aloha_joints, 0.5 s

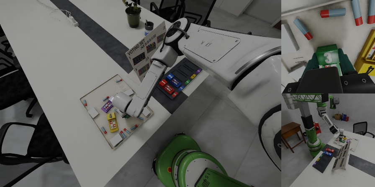R joints 34 74 -138 121 47 -62 -73, 652 118 28, 0 0 -100, 4 100 0, 51. Torso joints 509. Base. Head -42 65. Camera 487 154 657, 31 -28 -91, -67 -74 0
[0.593, 1.293, -2.407, 2.104, 0.819, -1.075, -1.269, 0.54, 0.509, 0.000, 0.000, 0.000, -0.733, 1.136]

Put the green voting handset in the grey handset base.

[0.740, 1.421, -2.339, 2.300, 0.891, -1.144, -1.139, 0.42, 0.508, 0.000, 0.000, 0.000, -0.733, 1.134]
